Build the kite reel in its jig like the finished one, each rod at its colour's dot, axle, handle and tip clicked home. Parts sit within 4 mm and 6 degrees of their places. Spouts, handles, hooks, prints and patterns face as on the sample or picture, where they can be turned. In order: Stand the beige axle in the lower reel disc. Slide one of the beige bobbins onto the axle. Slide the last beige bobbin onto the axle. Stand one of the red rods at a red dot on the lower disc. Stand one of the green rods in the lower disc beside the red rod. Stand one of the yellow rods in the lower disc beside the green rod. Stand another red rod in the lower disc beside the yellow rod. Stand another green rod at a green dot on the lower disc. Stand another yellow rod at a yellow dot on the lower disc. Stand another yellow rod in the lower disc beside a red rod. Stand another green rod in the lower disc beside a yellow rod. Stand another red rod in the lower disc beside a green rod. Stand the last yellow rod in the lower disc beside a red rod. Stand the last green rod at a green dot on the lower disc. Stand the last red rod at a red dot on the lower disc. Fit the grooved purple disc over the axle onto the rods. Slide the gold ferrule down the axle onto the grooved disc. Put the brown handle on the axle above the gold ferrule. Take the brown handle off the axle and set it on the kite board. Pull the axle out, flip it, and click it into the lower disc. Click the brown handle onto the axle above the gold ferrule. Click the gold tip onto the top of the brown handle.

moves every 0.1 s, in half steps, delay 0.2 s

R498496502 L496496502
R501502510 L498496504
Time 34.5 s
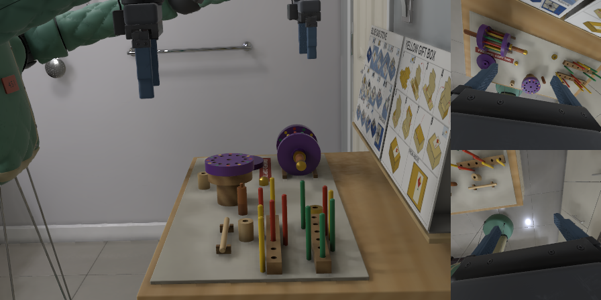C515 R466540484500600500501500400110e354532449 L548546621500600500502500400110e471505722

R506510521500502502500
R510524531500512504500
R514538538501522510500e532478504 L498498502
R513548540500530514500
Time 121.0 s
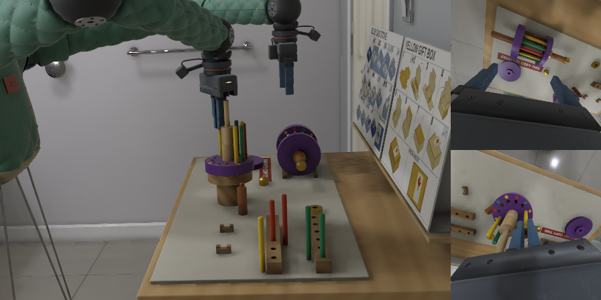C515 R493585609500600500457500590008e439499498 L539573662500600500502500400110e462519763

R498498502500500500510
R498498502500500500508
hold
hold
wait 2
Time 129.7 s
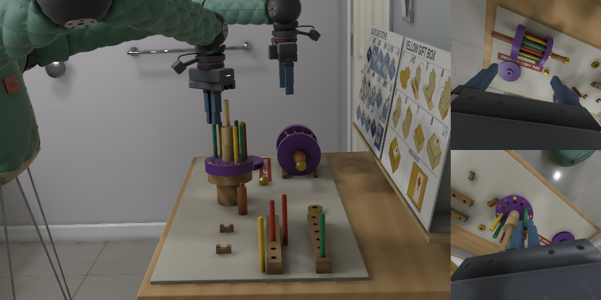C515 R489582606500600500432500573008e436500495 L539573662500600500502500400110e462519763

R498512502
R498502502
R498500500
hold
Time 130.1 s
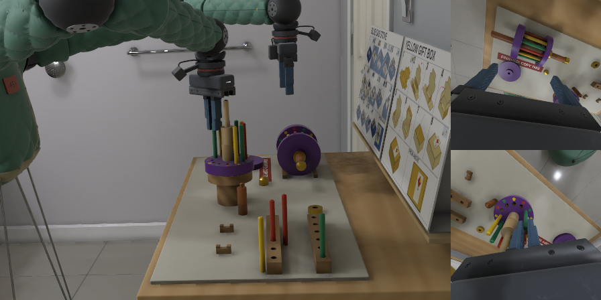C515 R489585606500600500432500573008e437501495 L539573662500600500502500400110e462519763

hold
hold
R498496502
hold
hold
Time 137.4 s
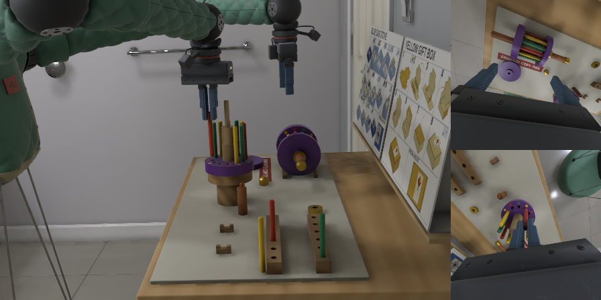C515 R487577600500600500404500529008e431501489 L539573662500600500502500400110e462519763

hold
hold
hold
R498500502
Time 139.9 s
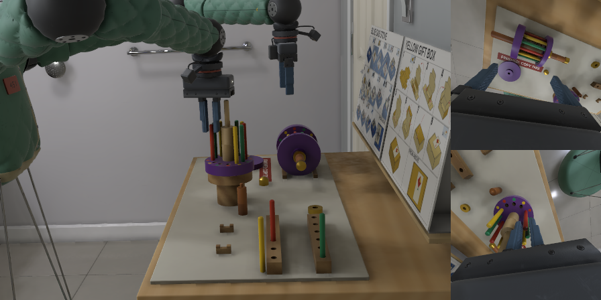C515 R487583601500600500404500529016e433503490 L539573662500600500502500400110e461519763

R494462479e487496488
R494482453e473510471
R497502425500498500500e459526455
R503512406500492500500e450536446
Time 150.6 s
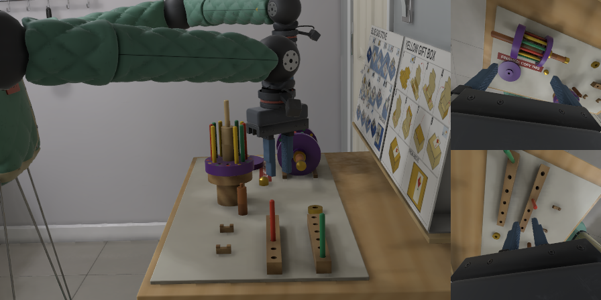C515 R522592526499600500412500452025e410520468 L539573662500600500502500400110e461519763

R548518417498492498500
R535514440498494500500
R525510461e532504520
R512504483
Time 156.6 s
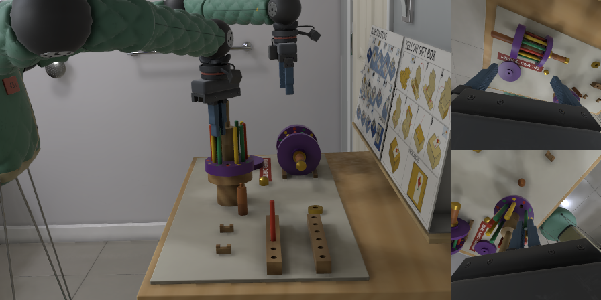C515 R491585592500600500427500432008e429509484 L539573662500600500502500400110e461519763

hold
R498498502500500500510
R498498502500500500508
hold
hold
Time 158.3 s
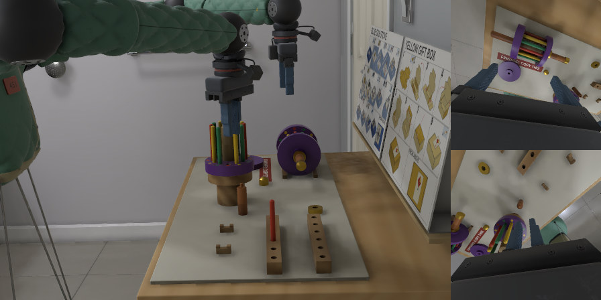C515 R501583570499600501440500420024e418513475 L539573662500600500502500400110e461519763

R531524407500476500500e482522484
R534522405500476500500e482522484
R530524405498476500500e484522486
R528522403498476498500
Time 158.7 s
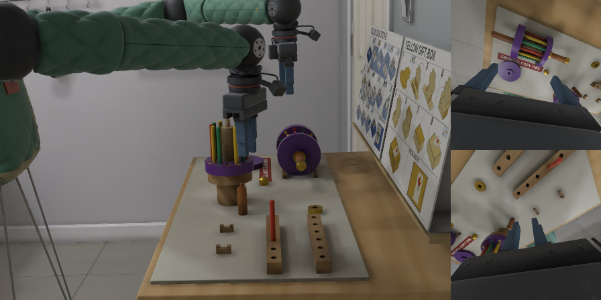C515 R508588550499600501454501411025e411518469 L539573662500600500502500400110e461519763

R527524407500478498500
R523526412500484500500
R516526433498490500500
R509524461
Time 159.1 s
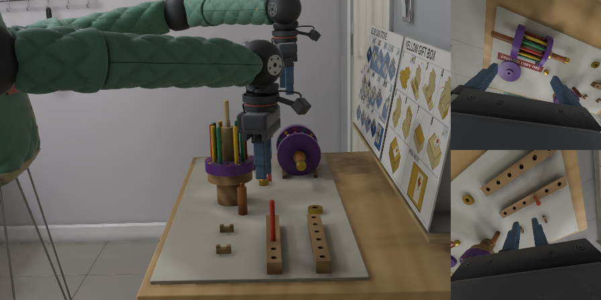C515 R514594530500600501469501405025e405523465 L539573662500600500502500400110e461519763

R504516486e515502508
R500506498
hold
hold
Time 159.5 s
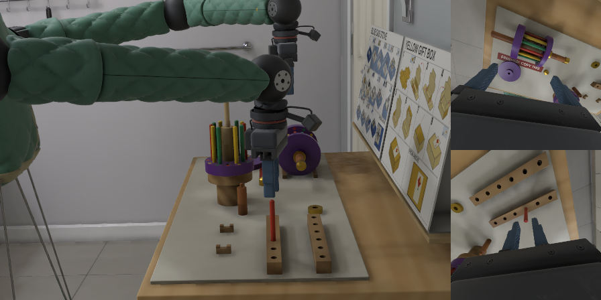C515 R515599524500600500470500404025e404523465 L539573662500600500502500400110e461519763

hold
hold
R498510502
R498524504
R498532504
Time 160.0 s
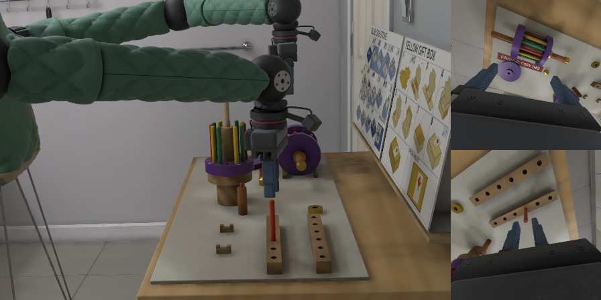C515 R515599524500600500470500405025e404524465 L539573662500600500502500400110e461519763

R498528502
R498516502
hold
R498496502
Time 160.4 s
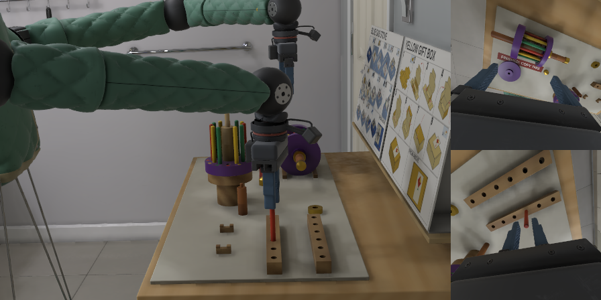C515 R515606524500600500470500405025e405526465 L539573662500600500502500400110e461519763

R498494502500500500475
hold
R498496502
hold
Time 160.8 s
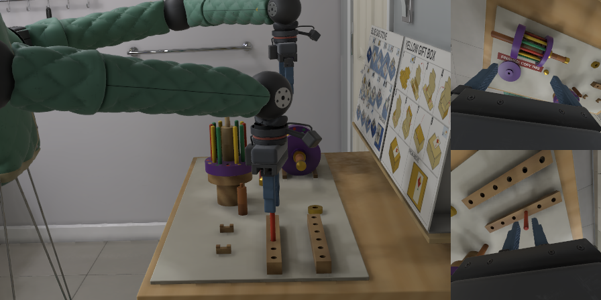C515 R515606525500600500470500405011e405526465 L539573662500600500502500400110e461519763

R498494502
R498482502
R498462502
R497434506e509480507
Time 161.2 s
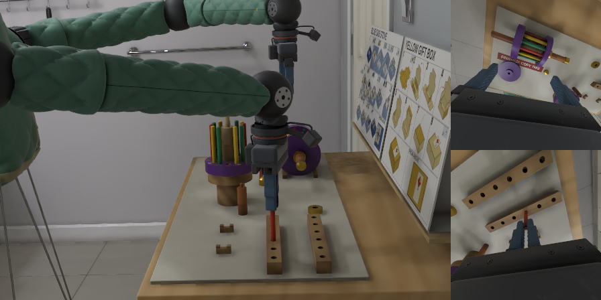C515 R515605524500600500470500405008e405526465 L539573662500600500502500400110e461519763

R494412513500498500500e511472509
R485410539e515472512
R478420566500496500500e524474517
R473438587500492500500e534478522
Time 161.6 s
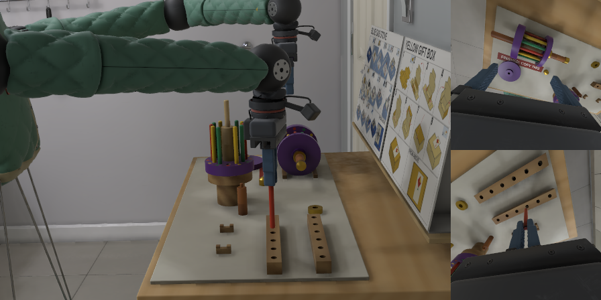C515 R514589528500600500471500404008e404521465 L539573662500600500502500400110e461519763

R470448601500490500500e541478527
R467466603500488500500e547480532
R467472605500488500500e547480532
R467478609500488500500e554480539
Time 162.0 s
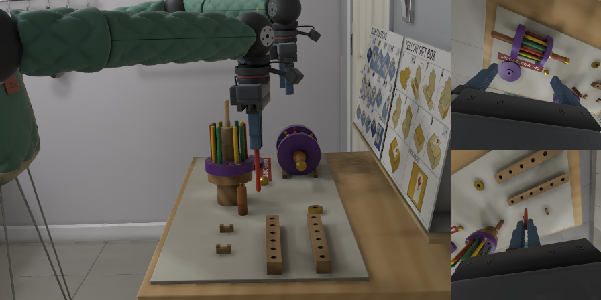C515 R508579548500600500478500403008e409515469 L539573662500600500502500400110e461519763

R467482607500490500500e555482541
R466486613502490500500e559482545
R467492609502490502500e561484548
R468498601500490502500e560488550
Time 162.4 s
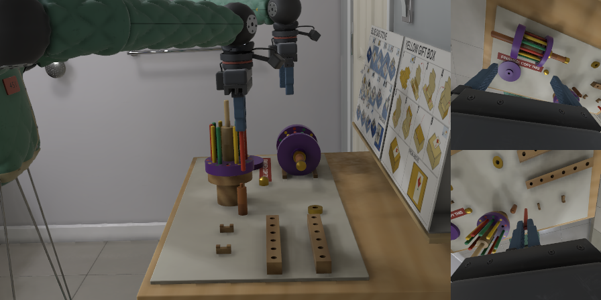C515 R502576571501600500486500401008e418510476 L539573662500600500502500400110e461519763

R471504593500492500500e558494549
R480510564e542500535
R487512537
R494508513
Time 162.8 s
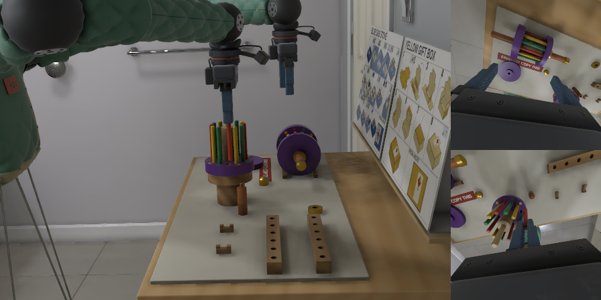C515 R497577589500600500491500400008e428508484 L539573662500600500502500400110e461519763

hold
R498496502500498500500
R498496502
hold
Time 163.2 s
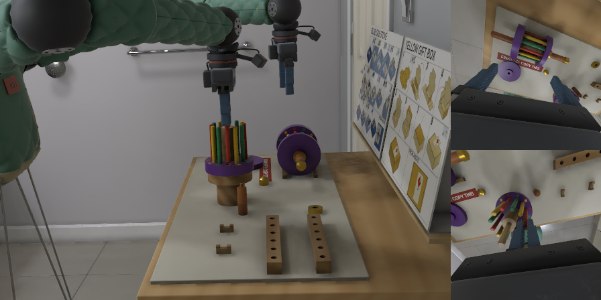C515 R496578591500600500492500400008e429508485 L539573662500600500502500400110e461519763

R498498502
R498502502
R500506502
R500510502
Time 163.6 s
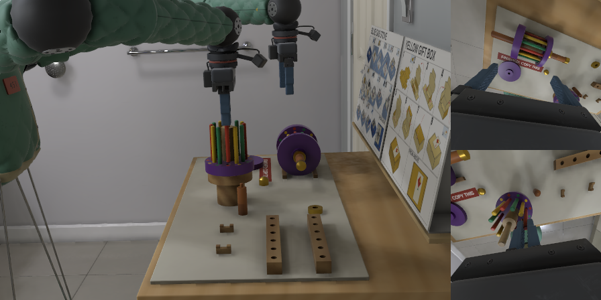C515 R496579591500600500492500400008e429508485 L539573662500600500502500400110e461519763

R498512502
R498518502
R498530502
R498538502502500502500
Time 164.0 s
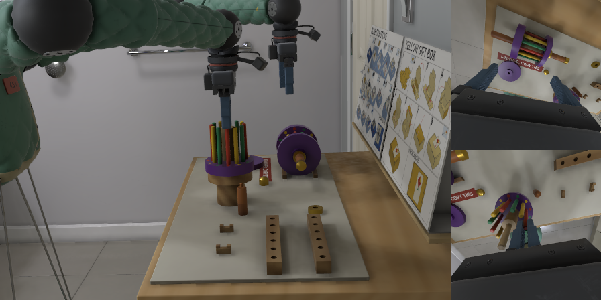C515 R496580591500600500492500400008e429509485 L539573662500600500502500400110e461519763

R500524502
R498508502
R496502503
hold
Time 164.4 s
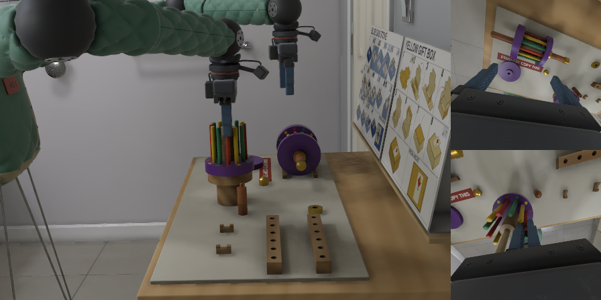C515 R497585591499600500492500400008e430511485 L539573662500600500502500400110e462519763

hold
hold
R498498502500500500500
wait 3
R498496502
hold
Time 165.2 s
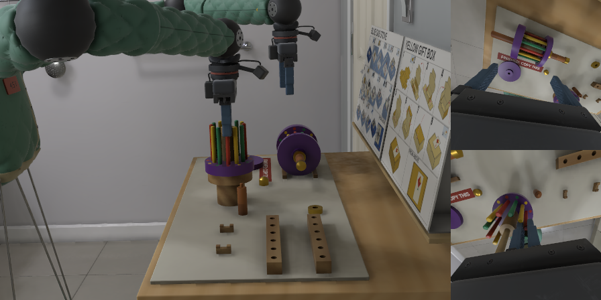C515 R496585591499600500492500400008e430511485 L539573662500600500502500400110e461519763

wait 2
R498496502500500500510 L487508506
R498494502500500500508 L474524511
R498482504 L457550519
R498466504 L447572524
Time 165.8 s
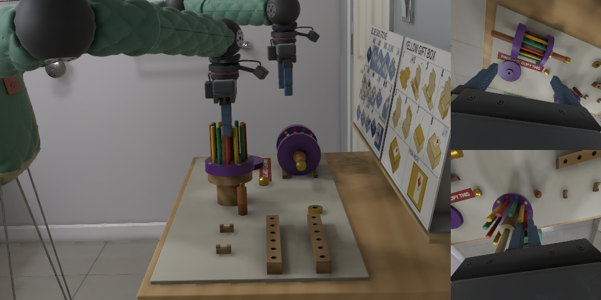C515 R496584590499600500492500400018e430511485 L537576663500600500502500400110e461521765

R498450496 L438584529498500500500
R502440482 L434590528498500500460
R508448451e476492483 L436586529500500500460e483544538
R516464419e463504469 L436588531500500500460e482542534
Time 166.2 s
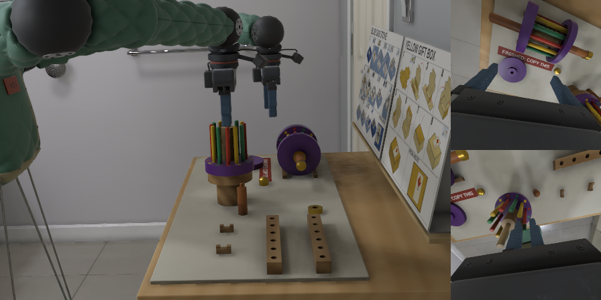C515 R497575589499600500492500400016e427509483 L525593668500600500502499400110e456529775

R521482396e456518460 L436584529500500500464
R521494390e456524460 L440580527
R523500390e460526465 L455558521
R523504390e461524469 L470540514
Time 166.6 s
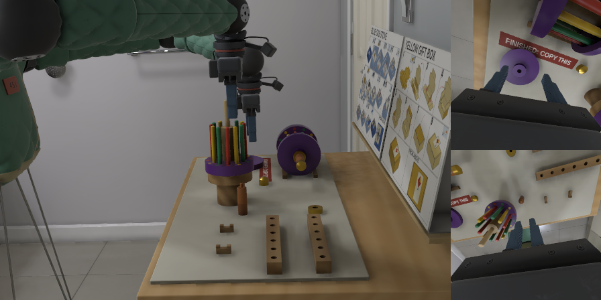C515 R501571569499600501492501400016e416511474 L512611674501600500502500400059e451536784

R524504388498500498500e461522471 L487516508
R523504392e467520476 L496502503
R523504392e472518481
R520504402e483518488
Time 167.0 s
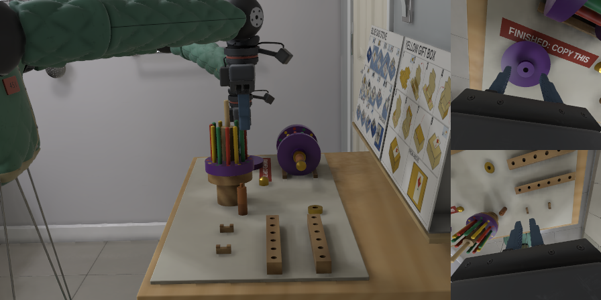C515 R506572544500600501492501400016e405516467 L508617676500600500502500400059e449539786

R515502425e491512493
R510498451
R505496478
hold
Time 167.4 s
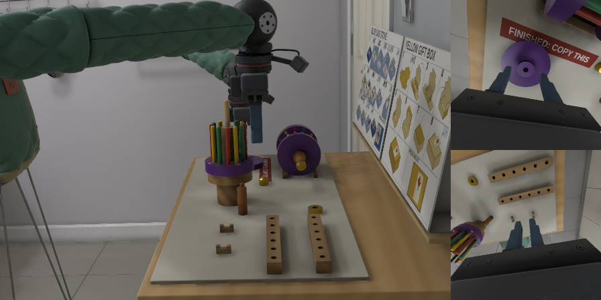C515 R510574528500600501492501400016e400518463 L508617676500600500502500400059e449539786

hold
hold
L498510502
L498524502
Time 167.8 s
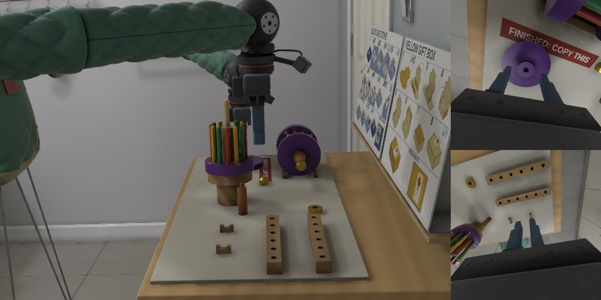C515 R510574527500600500492500400016e400518463 L508617676500600500502500400059e449539786

L498532502
L498530502
L498518502
hold
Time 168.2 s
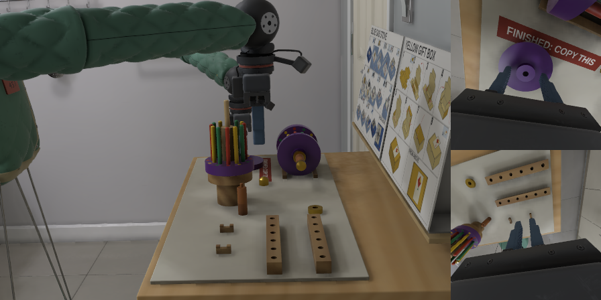C515 R510574526500600500492500400016e400518463 L508623676500600500502500400059e449542786

hold
L498496502500500500460
L498496502500500500460
L498498502500500500460
L498498502500500500490
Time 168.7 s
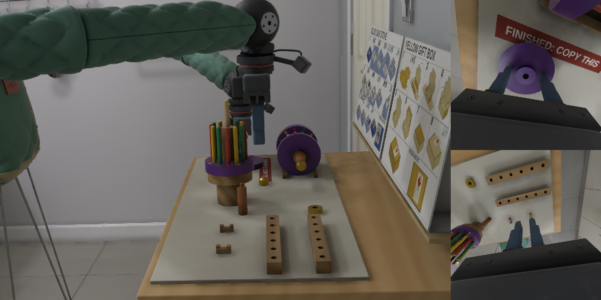C515 R510574527500600500492500400016e400518463 L508624676500600500502500400042e449543786

L498496502500500500490
L498482502500500500490
L498462500
L497430494
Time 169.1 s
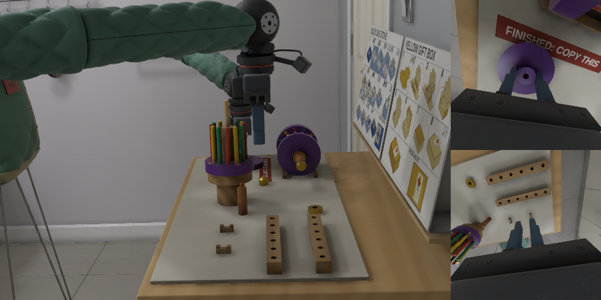C515 R510574527500600500492500400016e400518463 L508623676500600500502500400038e449542786

L496406485
L493392473
L493394461e520452470
L492400451e528452455
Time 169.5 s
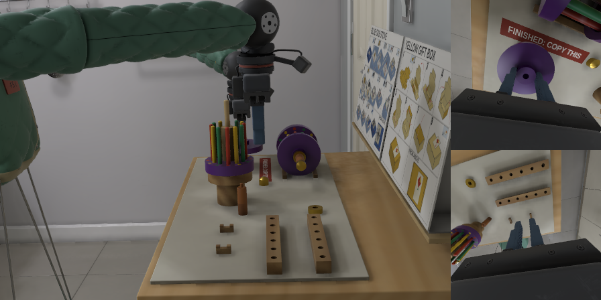C515 R510574527500600500492500400016e399518463 L508605673500600500502500400038e450535785

R498496502 L491402440
L488410432
L487412424
L485422422
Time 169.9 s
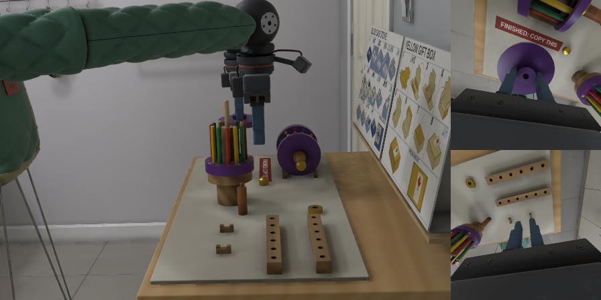C515 R510574526500600500492500400016e400519463 L506585660500600500502500400038e455524776

L486426418e535464424
L485432410e537464414
L485436406e535470412
L484444403e533476407
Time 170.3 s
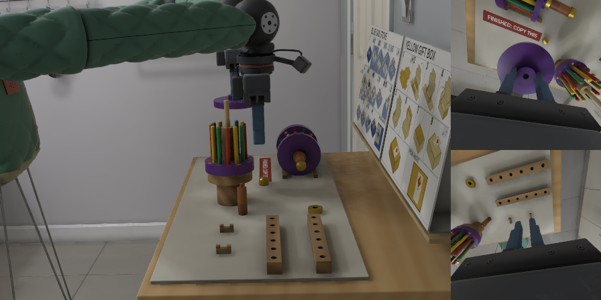C515 R510574527500600500492500400016e400518463 L503570642500600500502500400038e461515761

L482448401e532478401
L482456399e528482401
L482464397e527486396
L482480399e525496396
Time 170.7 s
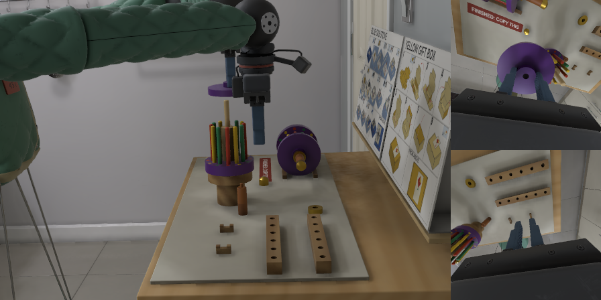C515 R510574526500600500492500400016e400518463 L500560620500600500502500400038e467509743

L485494411e519502408
L489510442e514512435
L493516473e510518465
L497512494e508520481
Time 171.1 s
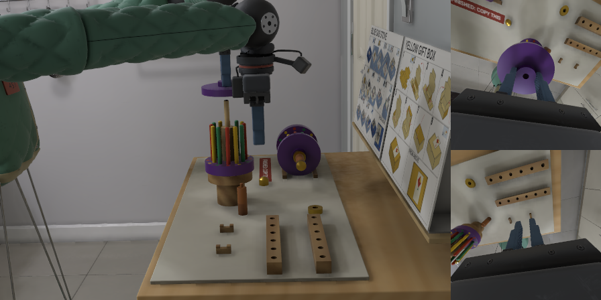C515 R510574526500600500492500400016e400519463 L497558601500600501502501400038e470507726

Le506514485
hold
L496498502
hold
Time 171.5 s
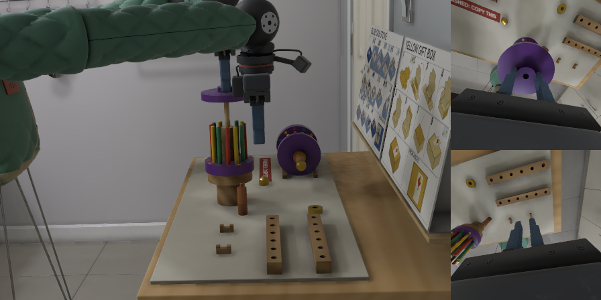C515 R510574527500600500492500400016e400518463 L497560600500600500502500400038e471508725

L498500502
L498504504
L498508504
L498514502
